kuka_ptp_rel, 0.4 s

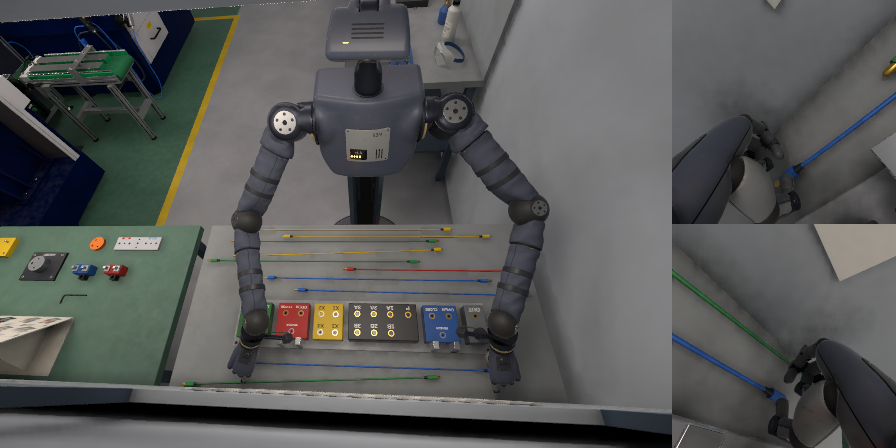R joints 43 31 -44 60 12 -59 30, 674 -384 16, -6 -34 -94, 99 -17 0, 9, tips 17 30 106, 18 65 107, 6 44 75, -10 40 67, -22 39 60. L joints 59 42 -80 62 43 -41 36, 672 369 16, 0 18 -98, -100 0 0, 9, tips 18 -30 106, 18 -65 107, 6 -44 74, -10 -40 66, -21 -39 60. Torso joints 806. Base. Camera 740 -17 1053, -49 -9 -87, -4 100 -8

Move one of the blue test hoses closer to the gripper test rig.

R: PTP_REL {A1 -0.29, A2 -1.30, A3 -0.25, A4 -3.15, A5 -0.99, A6 2.55, A7 0.48}
R: GRIP(9.0)
L: PTP_REL {A1 -1.40, A2 -1.59, A3 0.08, A4 -2.95, A5 -0.72, A6 1.92, A7 0.17}
L: GRIP(9.0)
